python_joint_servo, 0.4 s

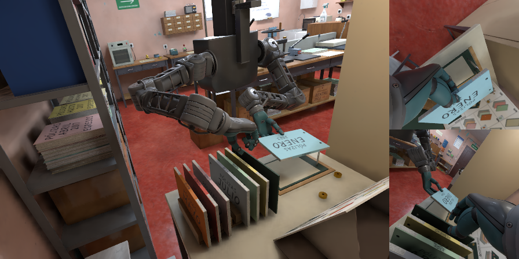R joints 70 74 -65 83 132 -81 -76, 511 -393 205, 2 22 -98, 15 96 22, 15, tips 15 32 125, 24 62 125, 6 62 125, -10 40 66. L joints 40 0 -78 107 -9 -97 -112, 452 -140 125, 98 -18 -3, 3 -2 100, 4, tips 15 -36 124, 20 -55 125, 5 -54 125, -12 -54 120. Torso joints 303. Base. Camera 918 -785 569, -78 43 -45, 54 83 -12
right.servo_j([1.220, 1.290, -1.142, 1.440, 2.305, -1.420, -1.319])
right.gripper.move(0.015)
right.move_thumb(0.015, 0.032, 0.125)
right.move_index(0.024, 0.062, 0.125)
right.move_middle(0.006, 0.062, 0.125)
right.move_ring(-0.010, 0.040, 0.066)
left.servo_j([0.692, -0.006, -1.355, 1.865, -0.159, -1.693, -1.958])
left.gripper.move(0.004)
left.move_thumb(0.015, -0.036, 0.124)
left.move_index(0.020, -0.055, 0.125)
left.move_middle(0.005, -0.054, 0.125)
left.move_ring(-0.012, -0.054, 0.120)
torso.move(0.303)
base.move(0.000, 0.000, 0.000)

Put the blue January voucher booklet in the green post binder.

right.servo_j([1.150, 1.284, -1.150, 1.420, 2.315, -1.387, -1.418])
right.move_index(0.024, 0.061, 0.125)
right.move_middle(0.007, 0.061, 0.125)
left.servo_j([0.691, -0.005, -1.359, 1.863, -0.164, -1.688, -1.954])
left.gripper.move(0.000)
left.move_thumb(0.020, -0.071, 0.106)
left.move_index(0.019, -0.032, 0.114)
left.move_middle(0.005, -0.044, 0.120)
left.move_ring(-0.012, -0.052, 0.119)
